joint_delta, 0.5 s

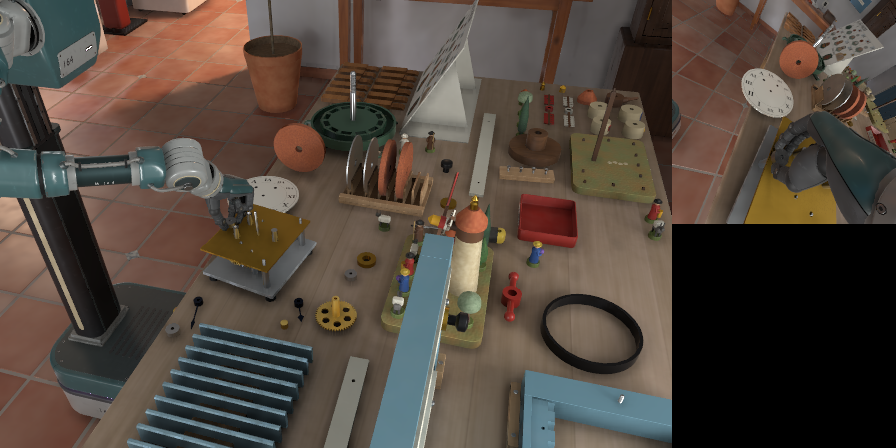R joints 64 60 -79 96 104 -53 -51, 508 -176 896, 0 0 -100, 25 97 0, 16, tips 16 31 124, 24 63 125, 5 63 125, -9 40 60, -21 39 54. Torso joints 732. Base. Camera 968 -1025 1622, -21 76 -62, 97 25 -2

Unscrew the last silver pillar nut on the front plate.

R523410510364597280162485t502529488i497484494m500484493r499501498l500501498 B500500500
